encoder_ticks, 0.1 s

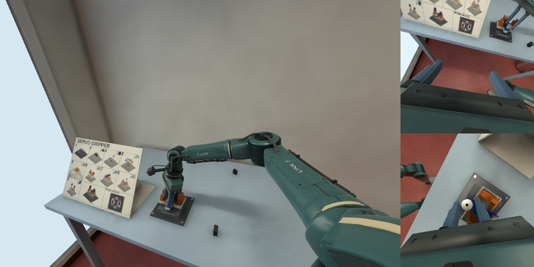R joints 90 32 -106 79 -75 64 -47, 534 -120 889, 0 27 -96, 100 0 0, 34. L joints 4 77 -7 124 -92 50 -14, 439 270 981, 51 -52 -69, -71 -71 0, 110. Torso joints 396. Base. Camera 111 -44 1360, 81 -44 -39, -48 -88 0
3075,2409,846,2952,1197,2773,1510,34,2098,2926,1970,3456,1006,2611,1890,110,396,0,0,2048

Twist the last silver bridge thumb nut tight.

3103,2367,813,2947,1157,2813,1565,34,2098,2926,1970,3456,1007,2611,1889,110,396,0,0,2048
